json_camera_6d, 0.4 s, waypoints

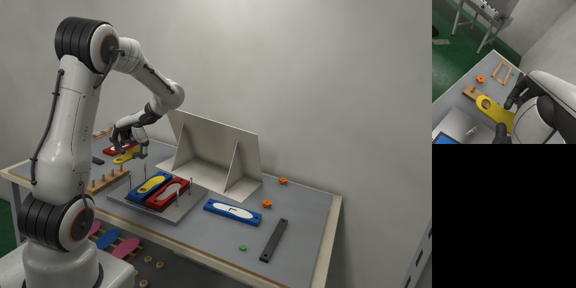R -312 44 1189, -12 91 41, -90 -27 33, 19, tips 24 38 155, 24 93 157, 9 64 89, -14 60 79, -31 60 72. Base. Camera 683, 11 -91 -39
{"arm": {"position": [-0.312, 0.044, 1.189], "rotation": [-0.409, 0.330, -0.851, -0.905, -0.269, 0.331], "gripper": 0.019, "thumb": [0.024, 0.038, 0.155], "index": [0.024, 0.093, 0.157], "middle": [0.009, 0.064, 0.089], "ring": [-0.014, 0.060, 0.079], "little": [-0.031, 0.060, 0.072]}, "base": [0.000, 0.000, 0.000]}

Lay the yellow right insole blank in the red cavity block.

{"arm": {"position": [-0.181, 0.104, 1.160], "rotation": [-0.407, 0.322, -0.855, -0.907, -0.256, 0.335], "gripper": 0.004, "thumb": [0.025, 0.047, 0.152], "index": [0.026, 0.084, 0.153], "middle": [0.009, 0.064, 0.089], "ring": [-0.014, 0.060, 0.080], "little": [-0.031, 0.060, 0.072]}, "base": [0.000, 0.000, 0.000]}
